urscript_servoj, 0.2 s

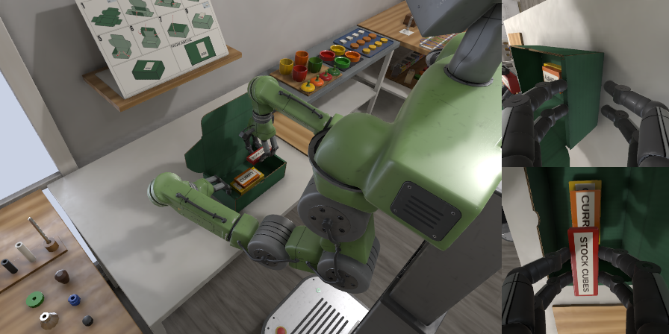R joints -19 -13 93 26 51 -136 70, 492 -57 922, 0 -1 -100, 100 0 0, 30, tips 18 -24 146, 18 22 146, -18 23 146, -18 -23 146. L joints 18 -20 74 43 94 -135 -47, 474 148 870, 2 -69 -73, 0 73 -69, 45, tips 18 30 146, 18 -31 147, -18 -31 147, -18 30 147. Torso joints 690. Base. Camera -52 551 1703, 48 -50 -72, -70 -71 3
servoj([-0.3338, -0.2219, 1.6316, 0.4525, 0.8863, -2.3807, 1.2232]) # right
rq_move(194) # right
set_thumb([0.018, -0.024, 0.146]) # right
set_index([0.018, 0.022, 0.146]) # right
set_middle([-0.018, 0.023, 0.146]) # right
set_ring([-0.018, -0.023, 0.146]) # right
servoj([0.3072, -0.3453, 1.2910, 0.7542, 1.6395, -2.3562, -0.8216]) # left
rq_move(164) # left
set_thumb([0.018, 0.030, 0.146]) # left
set_index([0.018, -0.031, 0.147]) # left
set_middle([-0.018, -0.031, 0.147]) # left
set_ring([-0.018, 0.030, 0.147]) # left
set_torso([0.690])
set_base([0.000, 0.000, 0.0000])

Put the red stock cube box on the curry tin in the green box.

servoj([-0.4115, -0.1304, 1.5507, 0.4101, 0.8530, -2.3177, 1.2561]) # right
rq_move(223) # right
set_thumb([0.018, -0.015, 0.143]) # right
set_index([0.018, 0.008, 0.141]) # right
set_middle([-0.018, 0.009, 0.142]) # right
set_ring([-0.018, -0.009, 0.141]) # right
servoj([0.2961, -0.3480, 1.2744, 0.7652, 1.6029, -2.3424, -0.8283]) # left
rq_move(195) # left
set_index([0.018, -0.015, 0.144]) # left
set_middle([-0.018, -0.020, 0.145]) # left
set_ring([-0.018, 0.031, 0.147]) # left
